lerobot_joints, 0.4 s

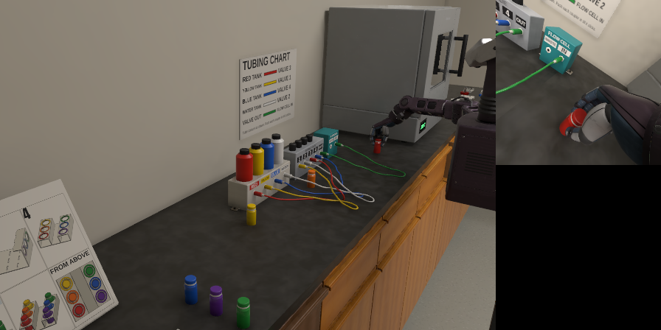R joints 81 74 -87 54 117 -54 -27, 510 -527 48, 0 20 -98, 100 0 0, 21, tips 13 20 104, 21 54 105, 5 54 105, -8 33 50, -18 33 45. Torso joints 706. Base. Camera -94 1351 653, 52 -78 -35, -83 -56 1
{"j1.pos": 81.2, "j2.pos": 74.3, "j3.pos": -86.7, "j4.pos": 53.6, "j5.pos": 117.3, "j6.pos": -54.4, "j7.pos": -26.8, "grip.pos": 26, "thumb_x.pos": 12.9, "thumb_y.pos": 20.4, "thumb_z.pos": 104.3, "index_x.pos": 20.5, "index_y.pos": 53.8, "index_z.pos": 105.2, "middle_x.pos": 5.1, "middle_y.pos": 54.1, "middle_z.pos": 105.3, "ring_x.pos": -8.1, "ring_y.pos": 33.3, "ring_z.pos": 50.4, "little_x.pos": -17.8, "little_y.pos": 33.4, "little_z.pos": 45.3, "t1.pos": 705.8, "forward.pos": 0.0, "left.pos": 0.0, "turn_left.pos": 0.0}

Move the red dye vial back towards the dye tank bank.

{"j1.pos": 87.0, "j2.pos": 75.0, "j3.pos": -84.9, "j4.pos": 54.7, "j5.pos": 112.1, "j6.pos": -60.5, "j7.pos": -22.8, "grip.pos": 8, "thumb_x.pos": 14.7, "thumb_y.pos": 37.9, "thumb_z.pos": 99.4, "index_x.pos": 18.9, "index_y.pos": 44.5, "index_z.pos": 102.4, "middle_x.pos": 4.5, "middle_y.pos": 45.0, "middle_z.pos": 101.9, "ring_x.pos": -8.1, "ring_y.pos": 34.2, "ring_z.pos": 47.8, "little_x.pos": -17.8, "little_y.pos": 34.4, "little_z.pos": 43.7, "t1.pos": 705.8, "forward.pos": -0.1, "left.pos": 0.2, "turn_left.pos": 0.0}
